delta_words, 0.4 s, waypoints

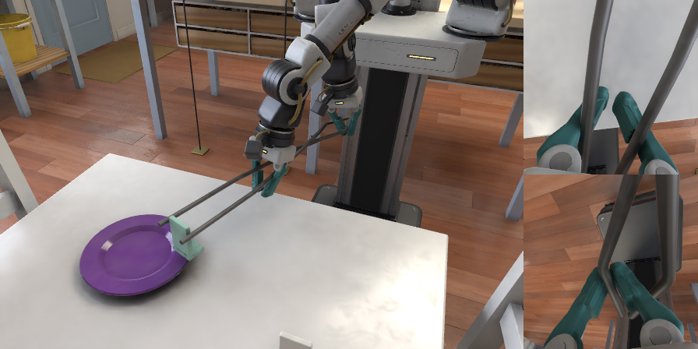R 182 428 773, 23 97 -1, -89 22 41, 0. L -1 443 586, -20 96 -19, -76 -3 65, 5. Camera 1227, 0 58 82, 100 1 0

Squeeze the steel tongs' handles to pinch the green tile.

R left 8 down 6 near 44 tipnear 6 cw 11 tipright 9 L left 40 down 4 near 4 cw 10 tipleft 1 open 2
